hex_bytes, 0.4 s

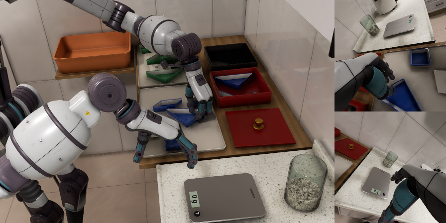R -49 661 717, 0 100 0, 99 0 -10, 119, tips 21 -14 152, 30 130 154, 6 130 155. L 58 804 1119, -13 98 17, -61 -21 76, 18, tips 21 -38 153, 34 -77 155, 9 -77 154. Base. Camera 864, -4 58 81, 100 6 0

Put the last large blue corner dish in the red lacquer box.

80080080080080080000080080080080080080080080080080F7D792E8297FC819F328017A980280186580280084E801800800800
